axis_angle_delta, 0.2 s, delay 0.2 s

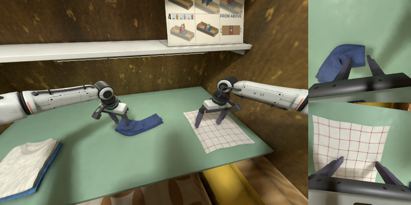R 495 -385 138, 0 0 -100, -2 100 0, 128. L 581 112 139, 18 -8 -98, 40 92 0, 58. Base. Camera 155 -13 612, 77 -12 -62, -15 -99 0

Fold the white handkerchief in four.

right position: -0.1 0.0 0.0; rotation: -0.04 -0.61 0.79 0.3; gripper: 12.8
left position: -0.2 -0.5 -0.7; rotation: -0.23 -0.97 -0.04 0.4; gripper: 2.5
base: 0.0 0.0 0.0
